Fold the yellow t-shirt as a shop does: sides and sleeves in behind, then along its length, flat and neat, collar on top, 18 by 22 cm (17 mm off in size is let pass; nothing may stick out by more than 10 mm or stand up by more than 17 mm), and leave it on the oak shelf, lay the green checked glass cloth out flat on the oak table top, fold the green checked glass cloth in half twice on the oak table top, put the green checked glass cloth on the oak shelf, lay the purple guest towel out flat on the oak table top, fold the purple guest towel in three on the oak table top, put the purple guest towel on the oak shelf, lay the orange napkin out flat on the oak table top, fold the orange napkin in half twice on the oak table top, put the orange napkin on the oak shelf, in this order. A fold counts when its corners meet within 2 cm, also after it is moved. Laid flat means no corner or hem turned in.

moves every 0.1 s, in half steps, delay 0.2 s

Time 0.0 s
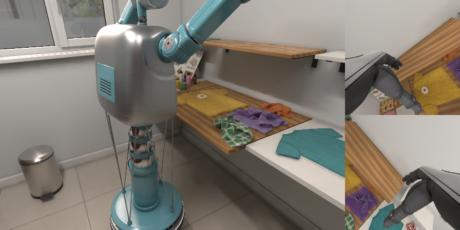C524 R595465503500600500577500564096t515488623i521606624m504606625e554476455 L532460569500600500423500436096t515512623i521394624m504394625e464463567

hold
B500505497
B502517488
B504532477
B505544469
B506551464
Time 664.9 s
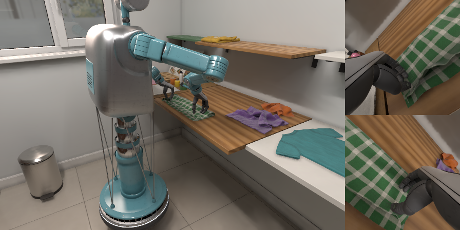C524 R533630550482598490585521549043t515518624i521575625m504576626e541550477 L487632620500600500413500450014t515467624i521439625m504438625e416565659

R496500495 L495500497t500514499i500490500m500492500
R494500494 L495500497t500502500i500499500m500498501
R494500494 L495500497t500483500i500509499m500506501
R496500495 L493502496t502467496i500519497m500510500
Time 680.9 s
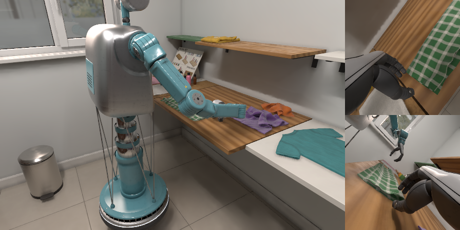C524 R551628538474579556467438571029t515525624i521569625m504569626e516583465 L482608628487599496404486474042t515482625i521425626m504425626e406545666

hold
hold
R500500504
R500502509
R498502515
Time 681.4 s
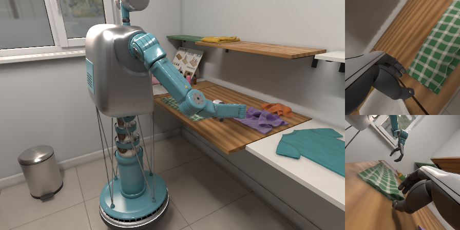C524 R551628538474579556467438571029t515525624i521569625m504569626e516583466 L482608628487599496404486474042t515482625i521425626m504425626e406545666

R496500519
R494500522
R493500521
R491500520
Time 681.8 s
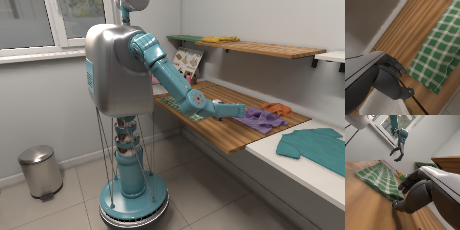C524 R551628541474579556467438571029t515525624i521569625m504569626e516584467 L482608628487599496404486474042t515482625i521425626m504425626e406545666

R489500519
R489500519
R488500516
R486502513
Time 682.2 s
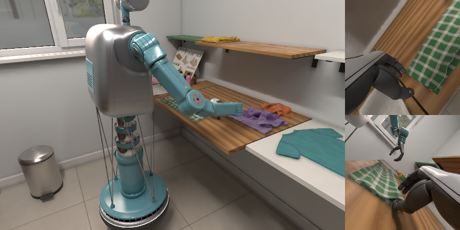C524 R549628546474579556467438571029t515525624i521569625m504569626e516585469 L482608628487599496404486474042t515482625i521425626m504425626e406545666

R483502506
R479500497
R477498492
R476500489e488500472
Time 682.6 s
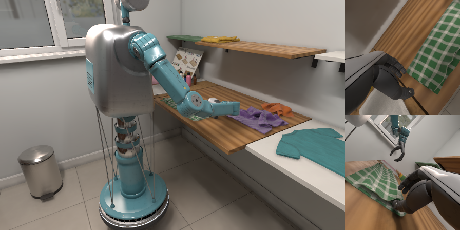C524 R546628548474579556467438571029t515525624i521569625m504569626e514586468 L482608628487599496404486474042t515482625i521425626m504425626e406545666

R476500489
R476500489
R475500488
R476500489
